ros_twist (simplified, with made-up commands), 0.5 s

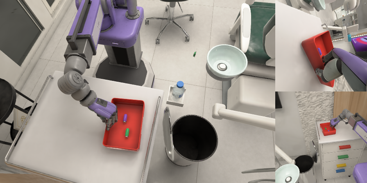R 633 251 949, 50 4 -86, -22 97 -8, 0, tips 19 40 121, 28 53 121, 5 51 122, -12 49 120, -28 51 106. Camera 787 467 1648, -41 -17 -90, -24 97 -8

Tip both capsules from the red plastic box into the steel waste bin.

twist: {linear: {x: 0.000, y: 0.001, z: 0.027}, angular: {x: 0.00, y: 0.00, z: 0.00}}
gripper: {position: 0.001}
thumb: {thumb_x: 0.000, thumb_y: 0.002, thumb_z: -0.001}
index: {index_x: -0.001, index_y: -0.003, index_z: -0.001}
middle: {middle_x: 0.000, middle_y: 0.000, middle_z: 0.000}
ring: {ring_x: 0.001, ring_y: -0.003, ring_z: -0.001}
little: {little_x: 0.000, little_y: 0.000, little_z: 0.000}
